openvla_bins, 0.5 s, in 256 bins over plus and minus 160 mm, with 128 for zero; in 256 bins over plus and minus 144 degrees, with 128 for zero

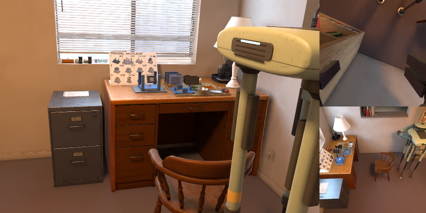R 938 172 861, -5 95 30, -61 -27 74, 120. Base. Camera 576, 5 -95 -31

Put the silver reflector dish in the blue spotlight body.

128 128 128 128 128 128 255 165 124 134
